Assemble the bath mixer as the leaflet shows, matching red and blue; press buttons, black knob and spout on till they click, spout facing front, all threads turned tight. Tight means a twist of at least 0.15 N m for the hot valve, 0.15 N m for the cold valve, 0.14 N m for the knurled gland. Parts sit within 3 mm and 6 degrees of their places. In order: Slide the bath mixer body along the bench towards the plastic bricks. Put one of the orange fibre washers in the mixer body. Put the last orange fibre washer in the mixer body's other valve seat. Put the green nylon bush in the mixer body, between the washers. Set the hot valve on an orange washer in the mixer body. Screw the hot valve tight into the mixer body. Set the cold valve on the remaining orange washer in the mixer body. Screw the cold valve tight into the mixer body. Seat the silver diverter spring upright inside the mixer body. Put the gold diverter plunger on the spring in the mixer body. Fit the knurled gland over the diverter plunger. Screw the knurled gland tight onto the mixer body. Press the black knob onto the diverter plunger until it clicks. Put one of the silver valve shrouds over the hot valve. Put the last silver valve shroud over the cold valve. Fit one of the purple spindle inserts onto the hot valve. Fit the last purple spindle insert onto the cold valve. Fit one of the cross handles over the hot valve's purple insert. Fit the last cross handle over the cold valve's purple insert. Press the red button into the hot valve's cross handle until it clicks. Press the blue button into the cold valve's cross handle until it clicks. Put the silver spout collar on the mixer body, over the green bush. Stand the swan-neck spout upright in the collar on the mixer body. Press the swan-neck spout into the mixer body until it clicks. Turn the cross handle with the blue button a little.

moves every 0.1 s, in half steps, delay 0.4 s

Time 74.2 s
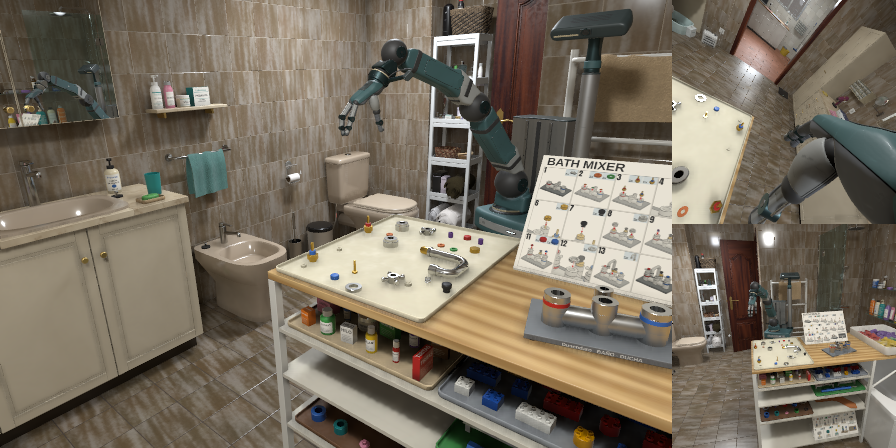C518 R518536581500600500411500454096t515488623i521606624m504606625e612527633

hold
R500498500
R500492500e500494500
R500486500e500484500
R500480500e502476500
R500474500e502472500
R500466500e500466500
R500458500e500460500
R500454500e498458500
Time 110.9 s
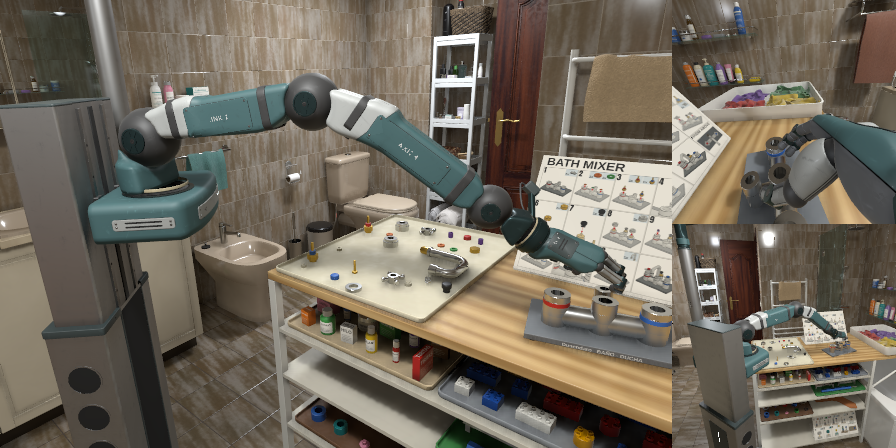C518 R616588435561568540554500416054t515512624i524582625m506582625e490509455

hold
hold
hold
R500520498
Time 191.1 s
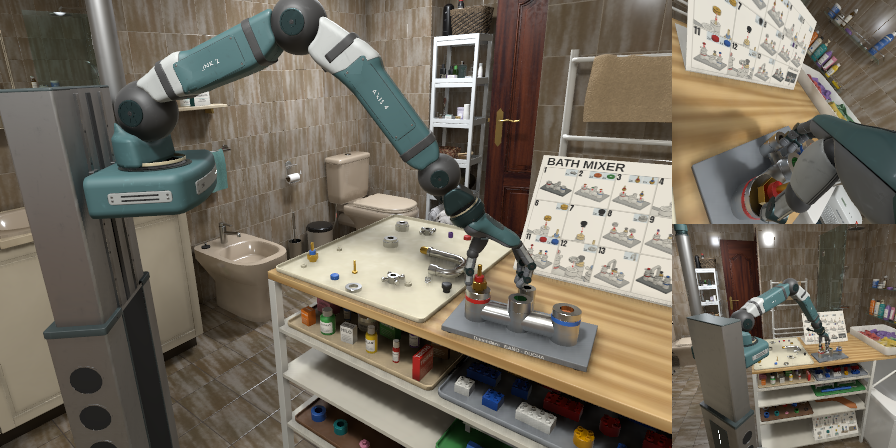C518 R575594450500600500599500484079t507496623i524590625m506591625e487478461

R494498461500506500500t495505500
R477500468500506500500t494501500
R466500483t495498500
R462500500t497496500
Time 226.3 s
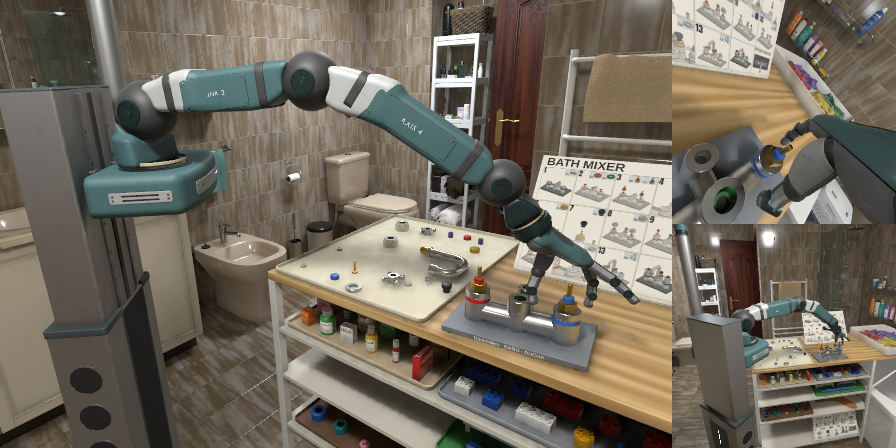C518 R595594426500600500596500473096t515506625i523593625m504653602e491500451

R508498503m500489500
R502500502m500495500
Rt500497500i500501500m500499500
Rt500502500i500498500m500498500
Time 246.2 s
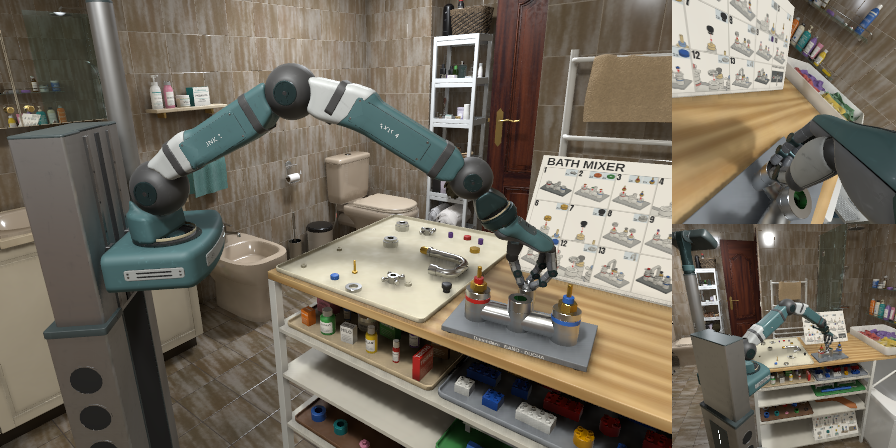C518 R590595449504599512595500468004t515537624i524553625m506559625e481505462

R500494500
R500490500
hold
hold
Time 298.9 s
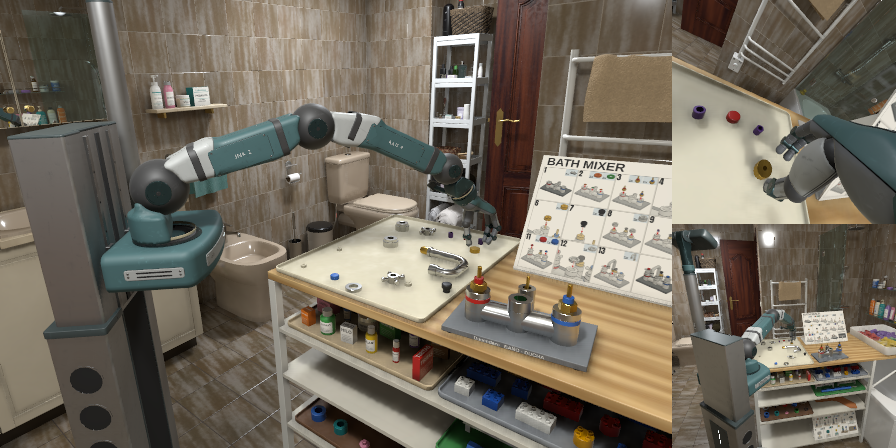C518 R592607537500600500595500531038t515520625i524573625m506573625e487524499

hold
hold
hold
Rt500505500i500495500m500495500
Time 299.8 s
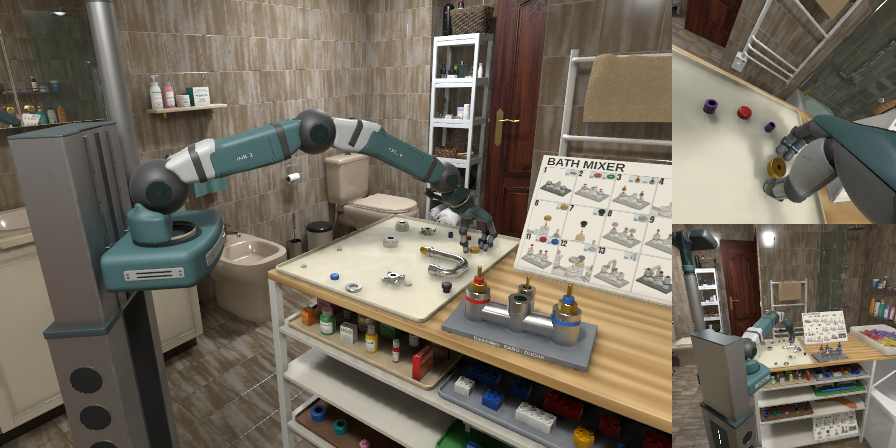C518 R591613539500600500595500532036t515521625i524572626m506572625e487527500

Rt500502500i500494500m500495500
Rt500504499i500498499m500499499
Rt501509497i499497498m500497498
Rt501515496i499495498m500496498
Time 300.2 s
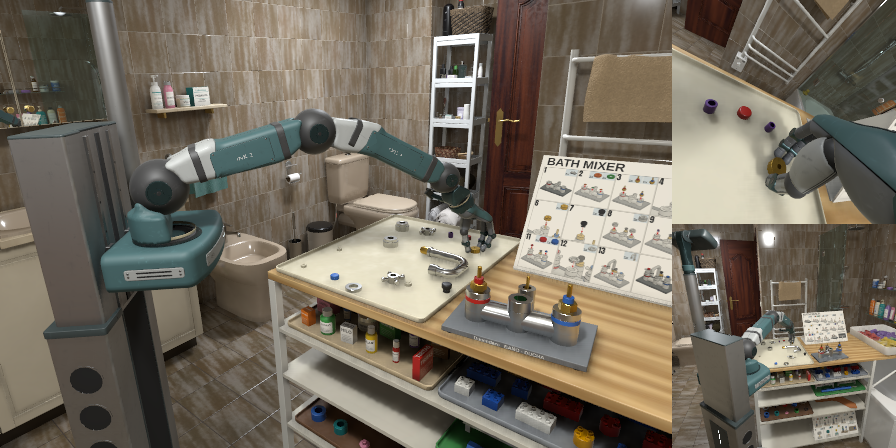C518 R591613539500600500595500532023t515527625i524565626m506566625e487527500

Rt501514496m500495498
Ri499493498m500494498
Ri499492498
hold
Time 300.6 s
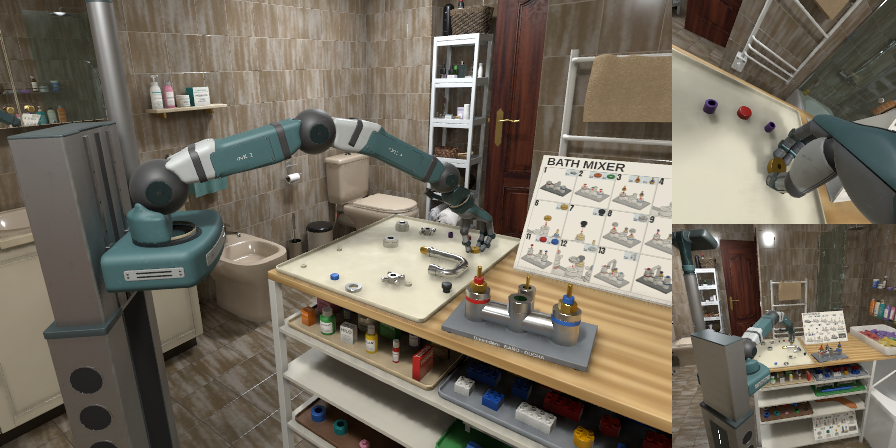C518 R591613539500600500595500532020t515529624i524564625m506564625e487527500

hold
R499478490
R498458476500502500500
R500452444500508500500
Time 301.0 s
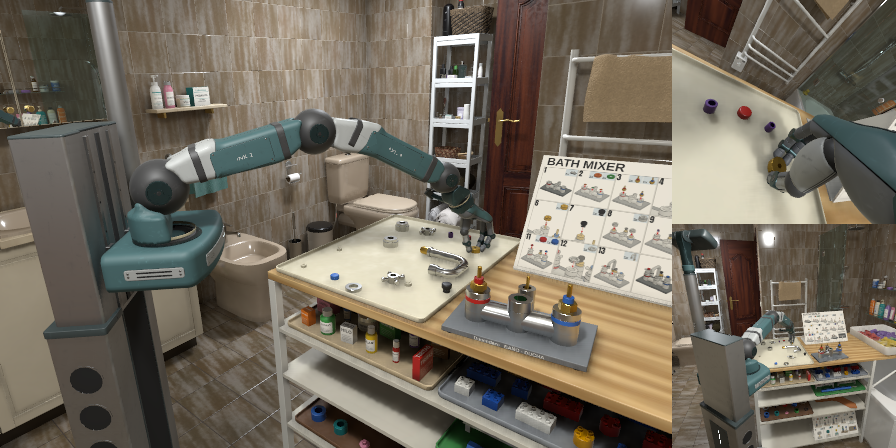C518 R591613539500600500595500532019t515530624i524564625m507564625e487527500

R500460414500512500500
R500468398500516500500
R498470395500516500500
R498472393500516502500
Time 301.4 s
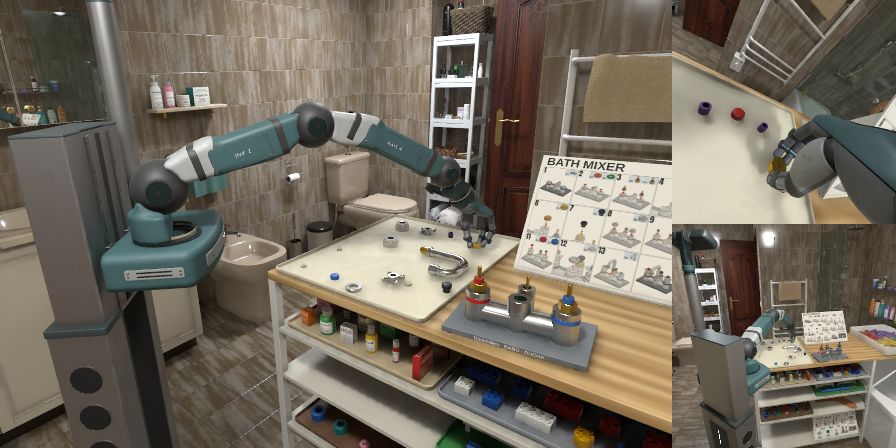C518 R591607536500600500595500531019t515530624i524564625m507564625e487523499

R500470394500516502500
R501472392500516500500
R500472394500516500500
R498472393500516502500
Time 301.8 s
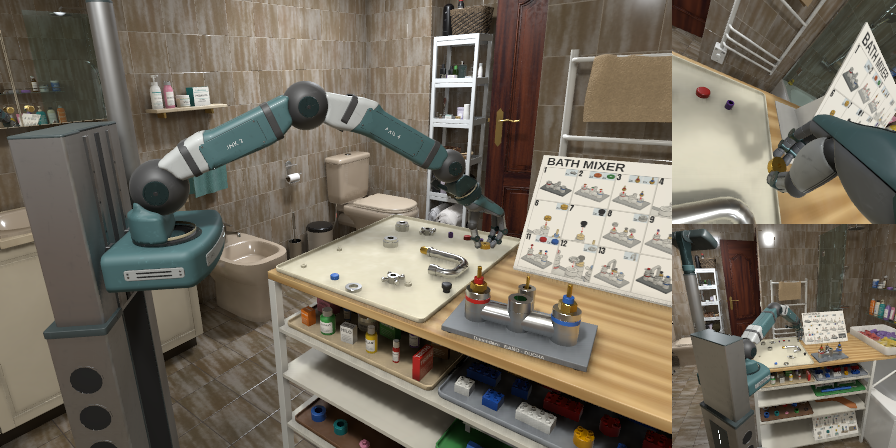C518 R591601515500600500598499520019t515530624i524564625m507564625e484513490

R500472394498516502500
R501472392498516500500
R499470391500516500500
R499470391500516500500
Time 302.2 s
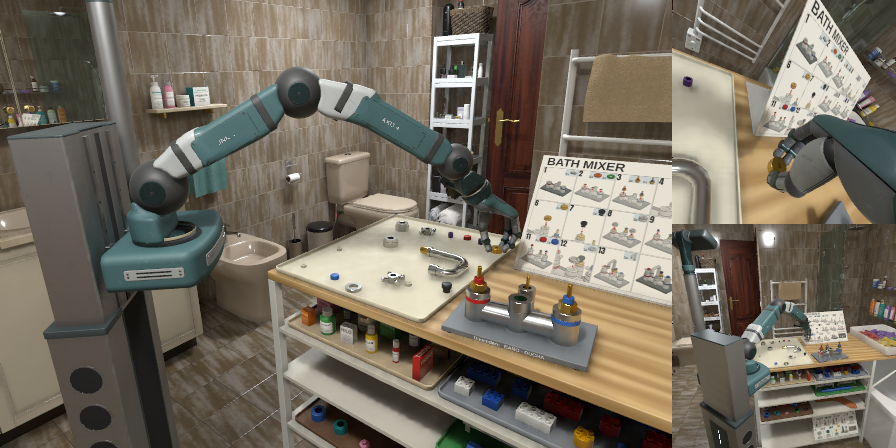C518 R590595494500600500600500508019t515530624i524564625m507564625e482506481

R498472393500516500500
R500474396500516500500
R499478403500514500500
R499496432500510500500
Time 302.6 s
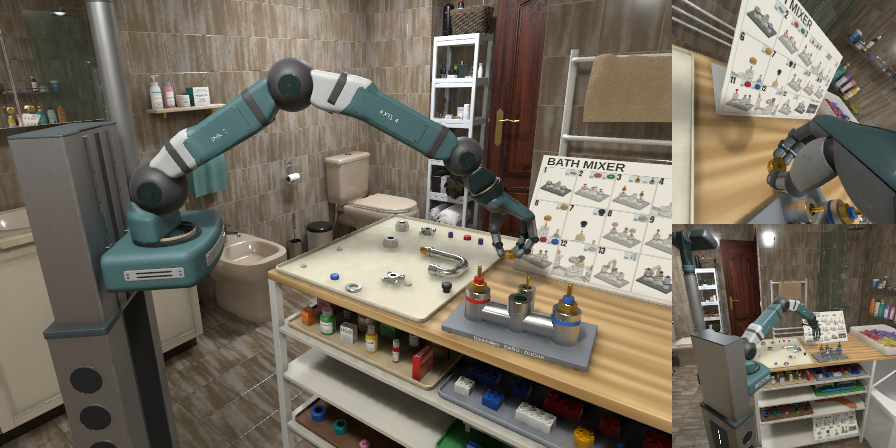C518 R590589472500600500600500497019t515530624i524564625m507564625e480502473

R500514464
R501514486
R501506494
R498500498500500500500
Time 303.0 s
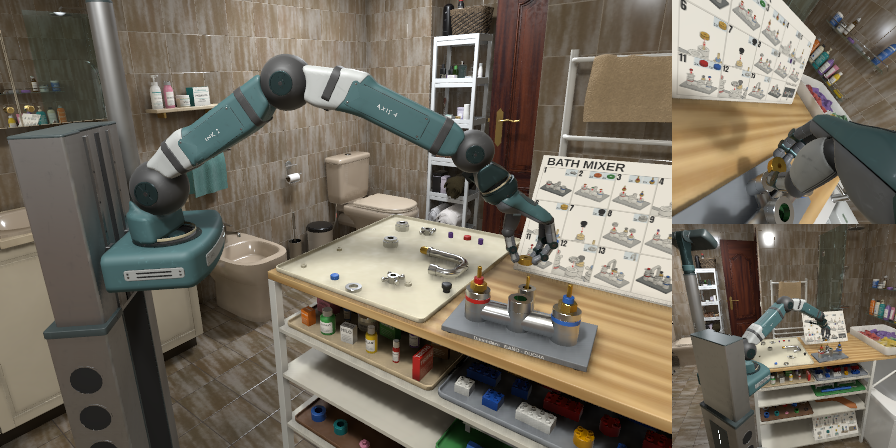C518 R590584452500600500599500486019t515530624i524564625m507564625e479501465

hold
hold
Rt502512497
hold
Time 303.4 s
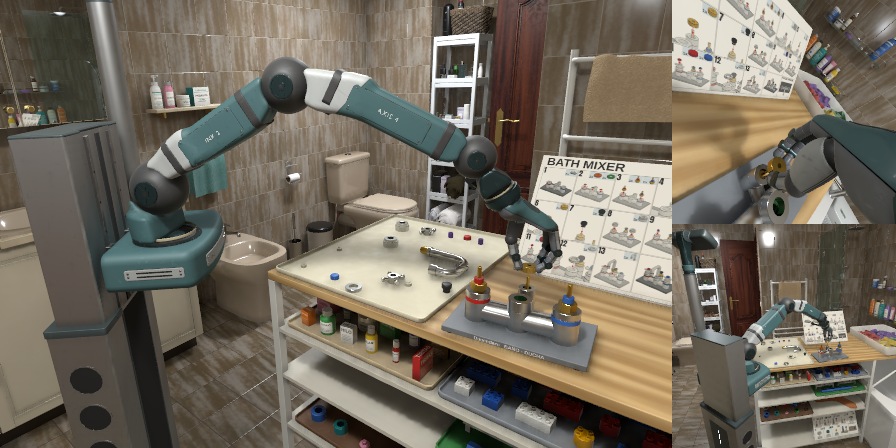C518 R590587449500600500599500485019t515530624i524564625m507564625e479502463

hold
R502508500
R502518500
R502522500
R500520500
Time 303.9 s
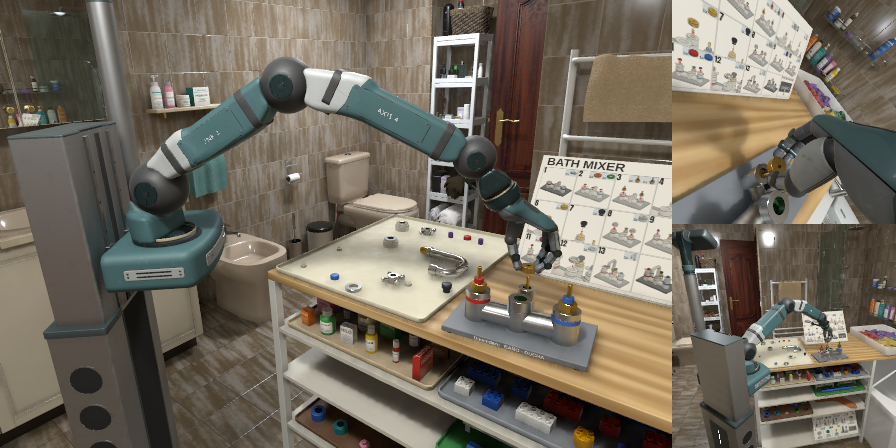C518 R590587449500600500599500484019t516530624i524564625m507564625e479502463

R500520500
R500520500
R500518500
R500514500
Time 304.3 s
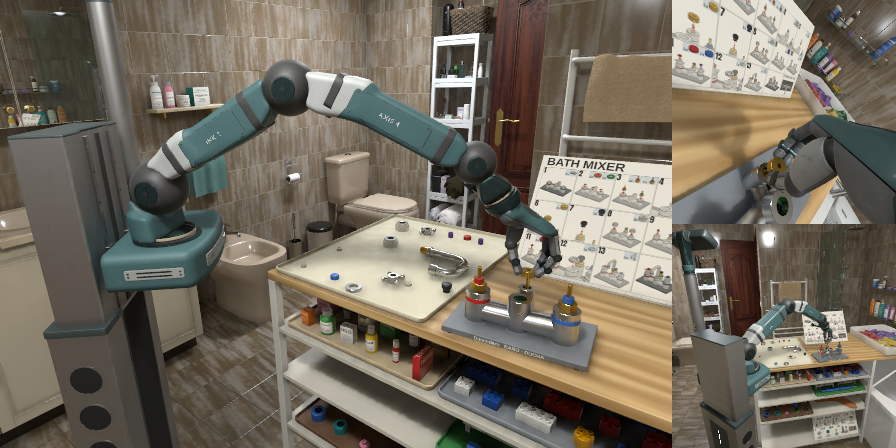C518 R590590449500600500599500485019t516530624i524564625m507563625e480503463

hold
R500502500
hold
hold
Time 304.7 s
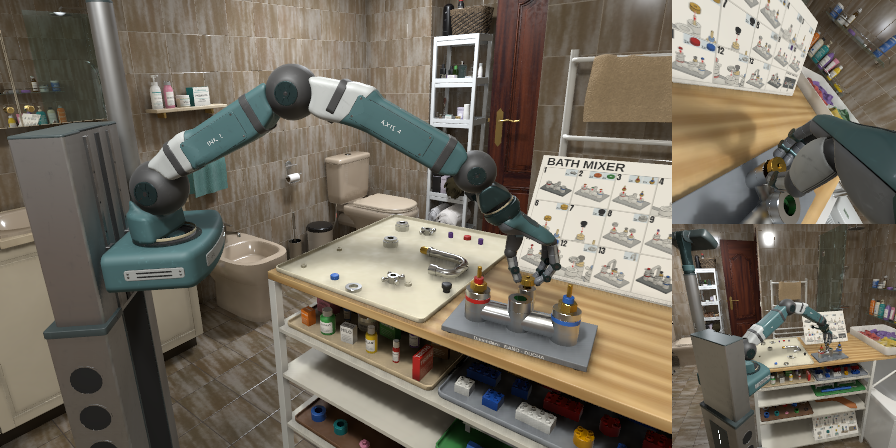C518 R590594449500600500599500485019t516530624i524564625m507563625e481505462

Rt501506498i499496499m500497499
Rt500499500i500499500m500499500
Rt500498500i500502500m500502500
Rt500496500i500504500m500504500
Rt500496500i500505500m500505500
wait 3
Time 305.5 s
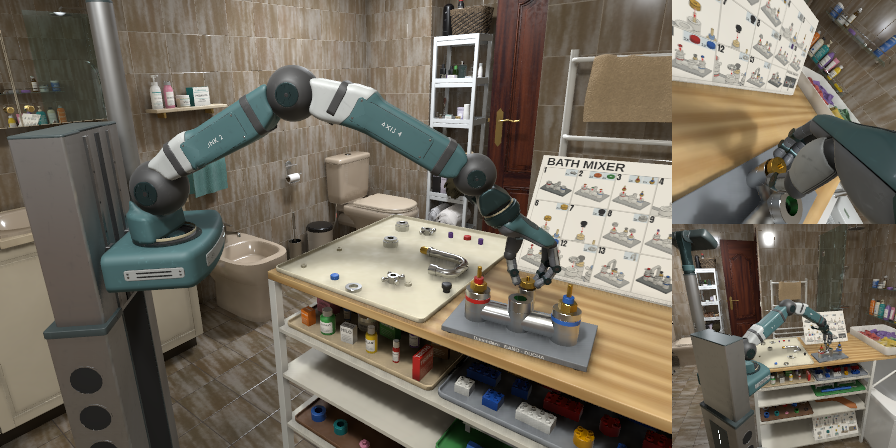C518 R590594449500600500599500484022t515527624i524565626m507565625e482505462

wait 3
R502500500
R506502503
R511502509500498500500
R521502516500496500500
R530502521500496500500
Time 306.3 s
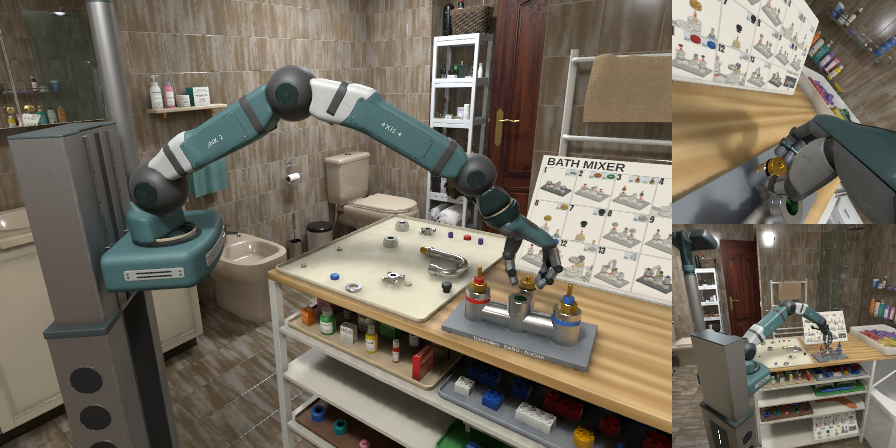C518 R590595449500600500599500485030t515524624i524569626m507569625e482505462

R537500514t500502500
R538500500
R534500483t499504499
R523500470500504498500t498504499
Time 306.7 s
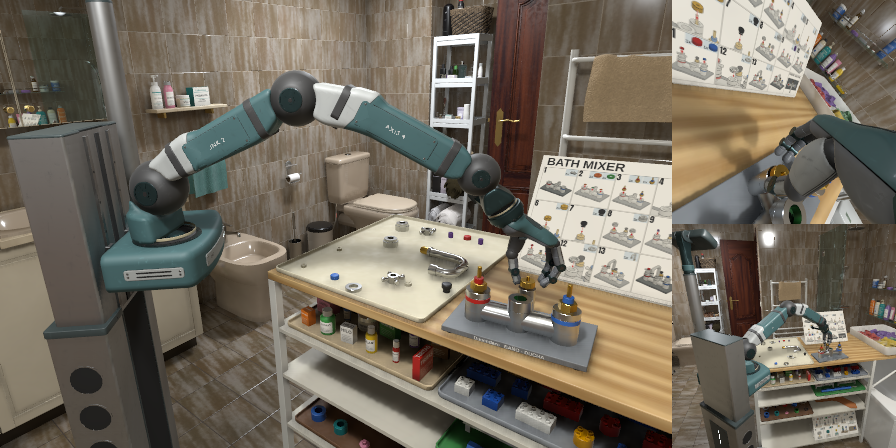C518 R593595451500600500599500486032t515522625i524569626m507569625e483508463

R510500463500506498500t496504499
R492502461500506500500
R477500472500504500500t497499500
R467500485
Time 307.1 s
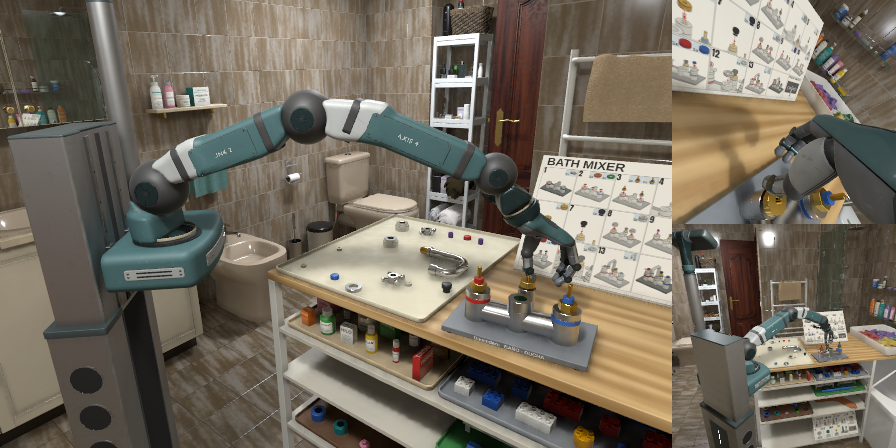C518 R600595451500600500599500486030t518524624i524569626m507569625e487516463

R466498501t500497501
R467502513t501495501
R475502526500496500500t503494501
R488500535500494500500t504494501
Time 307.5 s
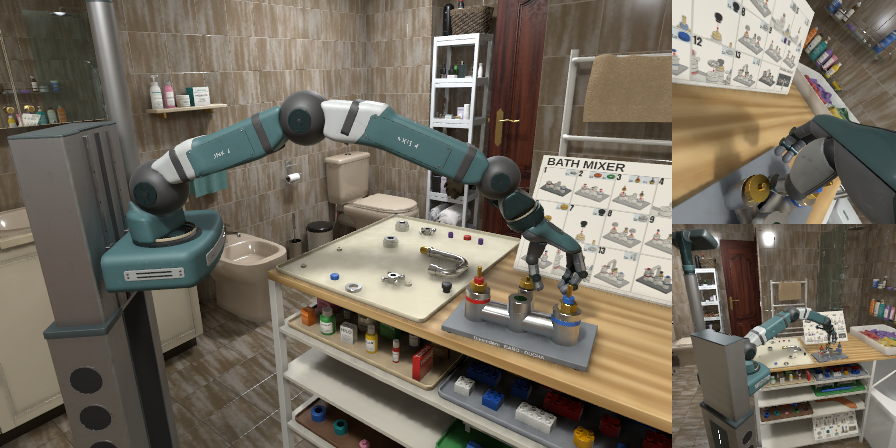C518 R598595444500600500598500482026t514528623i524569626m507569625e487516460

R506500537t506495501
R521500532500496500500t507499501
R530500519t507503500
R536500506t505506500
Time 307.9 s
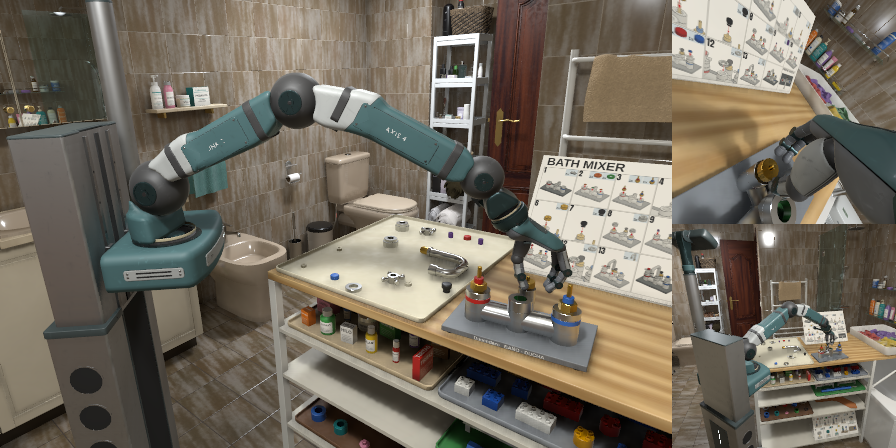C518 R592595447500600500599500484030t510524624i524569626m507569625e483509461

R531500489t502508499
R524500476500502500500t499507499
R511500467500504500500t496506499
R496502463500506500500t495503500
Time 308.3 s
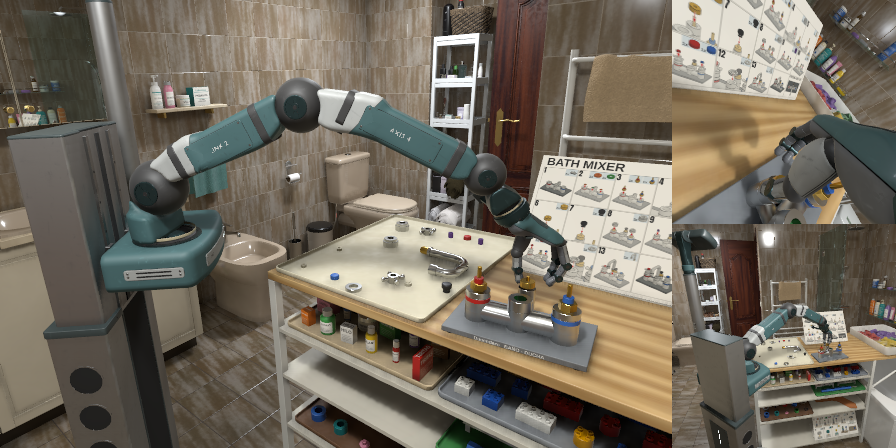C518 R597595452500600500599500487036t518518625i524569626m507569625e485511463

R481502470t493501500
R470500481500504500500t493498500
R464500496t494495501
R465502511500500500500t497492501
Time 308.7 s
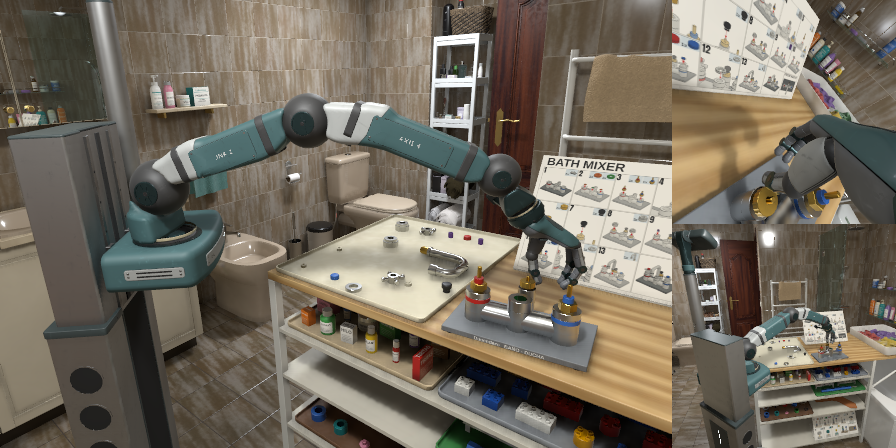C518 R601595447500600500599500485026t521528624i524569626m507569625e488518462

R474502524500496500500t499491501
R487502533500494502500t502491501
R502500536500494502500t504493501
R517500534500496500500t506497501
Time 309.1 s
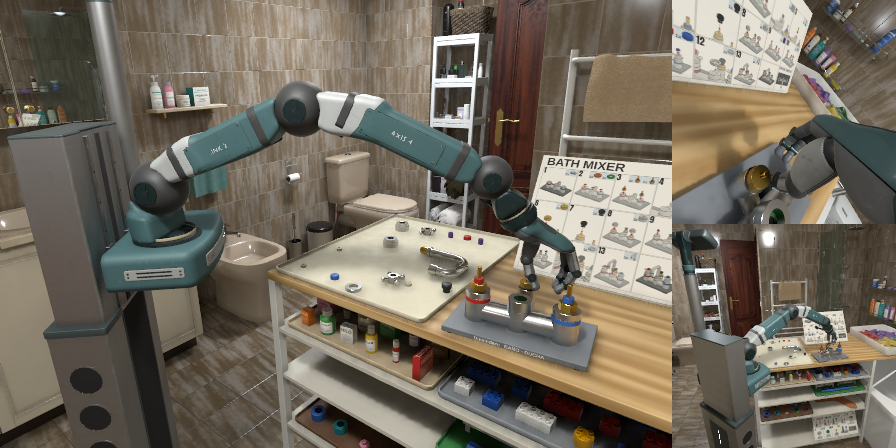C518 R595595444500600500598500482023t512531623i524569626m507569625e485512460

R528500523t507501501
R535500508500498500500t507506500
R535500493500500500500t505509499
R528500479500502500500t502511499
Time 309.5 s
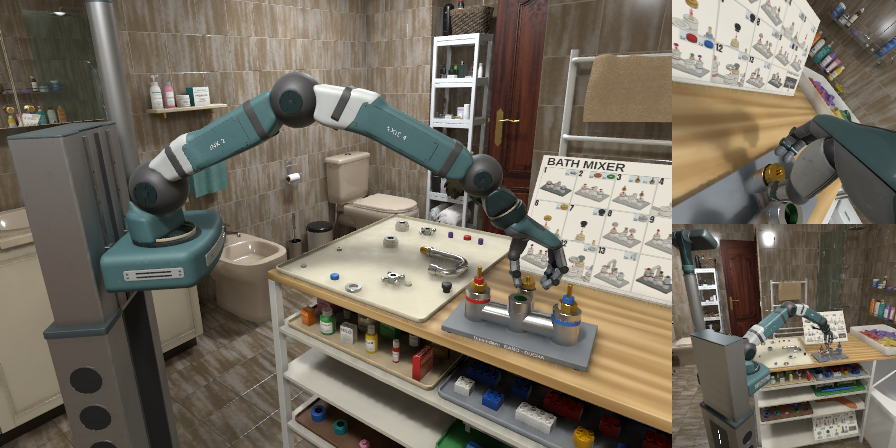C518 R593595450500600500599500486036t510518624i524569626m507569625e483509462

R513500467500504498500t498511499
R498500464500506498500t495508499
R483500468t493504499
R472500477500504500500t493499500
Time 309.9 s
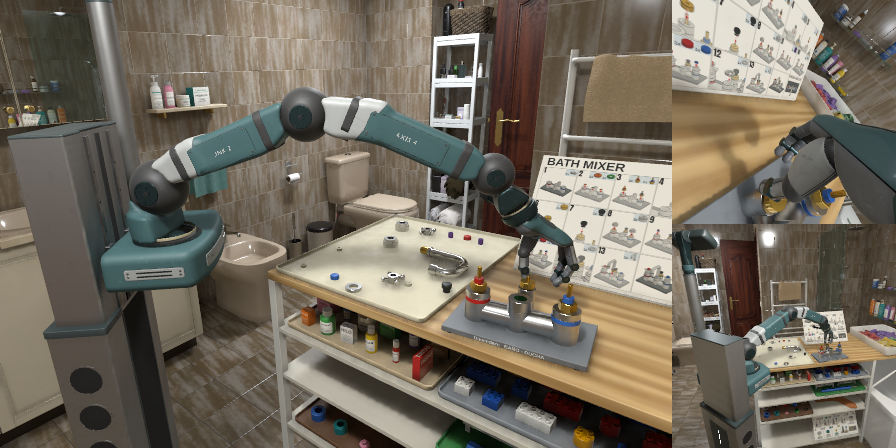C518 R599595451499600500599501486035t520519625i524569626m507569625e487515463

R467500493t494496501
R467500509500498500500t497495501
R474502524t499493501
R485502533500496502500t501492501
